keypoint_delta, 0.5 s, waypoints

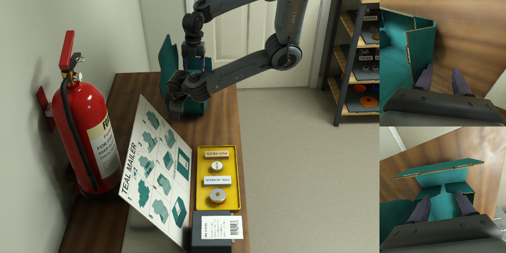R -46 947 1471, -4 99 -14, 99 1 -16, 61. L -115 947 1186, -14 91 40, -16 38 -91, 46. Base. Camera 1025, -4 65 76, 100 7 0

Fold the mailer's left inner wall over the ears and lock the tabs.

R500508500498500501507499499 L514501558489499497491496505 B500500500
